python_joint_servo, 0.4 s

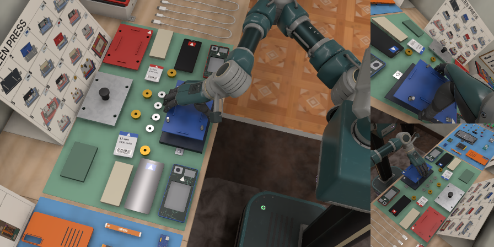R joints 93 47 -86 129 -121 90 -100, 473 -81 66, -1 -4 -100, 100 1 -1, 96, tips 15 -17 120, 21 114 119, 4 113 122, -12 113 118, -28 106 101. Torso joints 590. Base. Camera 351 498 1051, 11 -48 -87, -97 -26 2
arm.servo_j([1.619, 0.824, -1.498, 2.257, -2.112, 1.566, -1.752])
arm.gripper.move(0.096)
arm.move_thumb(0.015, -0.017, 0.120)
arm.move_index(0.021, 0.114, 0.119)
arm.move_middle(0.004, 0.113, 0.122)
arm.move_ring(-0.012, 0.113, 0.118)
arm.move_little(-0.028, 0.106, 0.101)
torso.move(0.590)
base.move(0.000, 0.000, 0.000)

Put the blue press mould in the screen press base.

arm.servo_j([1.620, 0.833, -1.496, 2.263, -2.110, 1.565, -1.756])
arm.move_thumb(0.013, -0.002, 0.123)
arm.move_index(0.021, 0.105, 0.123)
arm.move_middle(0.005, 0.107, 0.123)
arm.move_ring(-0.012, 0.106, 0.120)
